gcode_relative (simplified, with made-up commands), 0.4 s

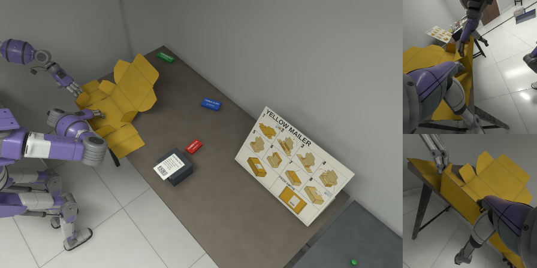R 393 -2 804, 11 2 -99, 98 19 11, 96, tips 15 -20 118, 21 114 119, 5 115 121, -13 115 117. L 408 226 828, 2 -9 -100, -27 96 -9, 96, tips 15 36 106, 21 -130 107, 5 -130 109, -12 -131 104. Base. Camera 206 -1082 2026, 38 45 -81, 76 -65 0

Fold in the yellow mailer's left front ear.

T2 G91 G1 X35.6 Y-32.7 Z3.6 A0.0 B-0.1 C-9.8 S96.0
